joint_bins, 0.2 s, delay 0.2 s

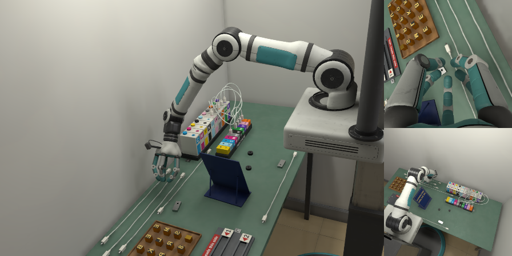R joints -4 70 76 53 51 46, 646 201 908, -8 62 -78, 10 -77 -63, 28, tips 0 -22 147, 20 -7 147, 13 18 147, -13 18 147, -21 -6 147. Torso joints 866. Base. Camera -82 1171 1775, 45 -76 -48, -88 -46 -10

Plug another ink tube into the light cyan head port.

128 128 129 128 128 128 45 128 128 128 128 128 128 128 128 128 128 128 128 128 128 128 128 128 128 128
